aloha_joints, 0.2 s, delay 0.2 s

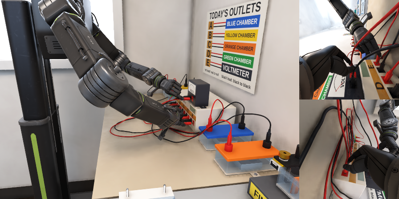R joints 33 48 -75 87 0 15 -14, 506 -132 43, 80 25 -55, -20 97 16, 0, tips 16 33 104, 14 50 106, 5 36 59, -8 34 52, -18 33 47. L joints 37 26 -72 96 11 -9 -20, 510 -81 141, 77 -34 -53, 18 92 -34, 0, tips 15 -30 103, 14 -48 105, 6 -36 59, -8 -34 53, -18 -33 47. Torso joints 821. Base. Camera 234 -935 410, 15 94 -30, 99 -15 0
[0.642, 0.458, -1.253, 1.670, 0.192, -0.166, -0.348, 0.00, 0.015, -0.030, 0.103, 0.014, -0.048, 0.105, 0.006, -0.036, 0.059, -0.008, -0.034, 0.053, -0.018, -0.033, 0.047, 0.577, 0.845, -1.314, 1.515, -0.005, 0.265, -0.243, 0.00, 0.016, 0.033, 0.104, 0.014, 0.050, 0.106, 0.005, 0.036, 0.059, -0.008, 0.034, 0.052, -0.018, 0.033, 0.047, 0.821, 0.000, 0.000, 0.000]

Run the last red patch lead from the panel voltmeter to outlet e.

[0.683, 0.445, -1.277, 1.615, 0.215, -0.134, -0.340, 0.00, 0.013, -0.037, 0.102, 0.015, -0.040, 0.102, 0.005, -0.036, 0.056, -0.008, -0.034, 0.050, -0.017, -0.034, 0.046, 0.582, 0.819, -1.301, 1.485, 0.004, 0.246, -0.237, 0.00, 0.015, 0.047, 0.098, 0.016, 0.033, 0.099, 0.005, 0.036, 0.056, -0.008, 0.034, 0.051, -0.018, 0.034, 0.046, 0.821, 0.000, 0.000, 0.000]
